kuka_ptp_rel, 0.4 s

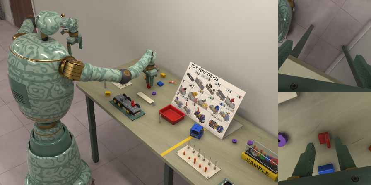R joints 70 24 -44 48 86 -114 65, 636 -315 38, 0 -1 -100, 27 96 -1, 35. L joints 97 52 -90 109 123 -108 13, 479 243 151, 0 0 -100, 98 19 0, 110. Torso joints 277. Base. Camera -928 -1592 1410, 61 54 -58, 66 -75 0

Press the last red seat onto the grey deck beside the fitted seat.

R: PTP_REL {A1 -0.66, A2 -0.92, A3 -0.29, A4 -2.59, A5 -2.19, A6 3.43, A7 -2.57}
R: GRIP(28.1)
L: PTP_REL {A1 0.02, A2 -0.03, A3 -0.02, A4 0.02, A5 0.01, A6 -0.01, A7 0.06}
